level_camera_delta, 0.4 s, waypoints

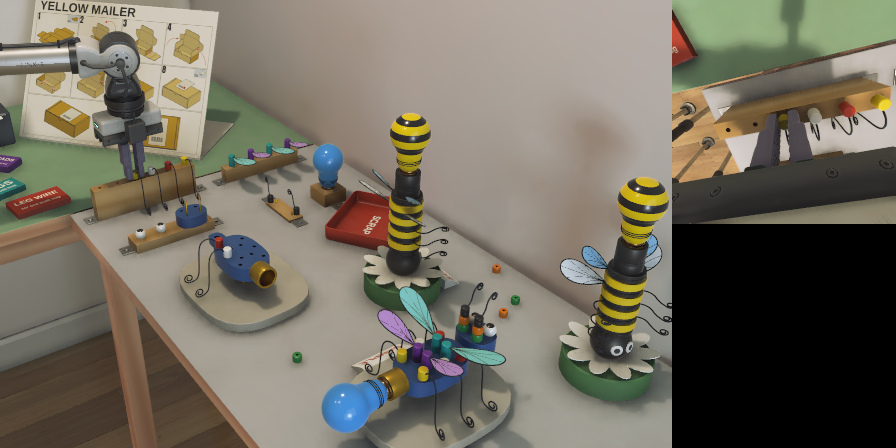R -371 656 1297, -2 100 4, 82 0 58, 11. Base. Camera 1493, 0 51 86, 100 0 0

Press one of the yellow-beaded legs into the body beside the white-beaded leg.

R510457487499506500489 B500500500
